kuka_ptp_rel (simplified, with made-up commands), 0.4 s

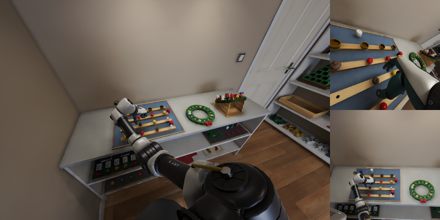R joints 47 -1 56 -35 -88 67, 623 -319 913, 0 0 -100, 34 -94 0, 64, tips 15 7 124, 24 86 125, 7 87 125, -10 41 66, -22 39 60. Torso joints 359. Base. Camera 73 -60 1473, 58 -53 -62, -66 -75 2

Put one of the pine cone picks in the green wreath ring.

PTP_REL {A1 0.05, A2 -0.25, A3 -1.43, A4 -0.25, A5 1.04, A6 0.92}
GRIP(64.3)
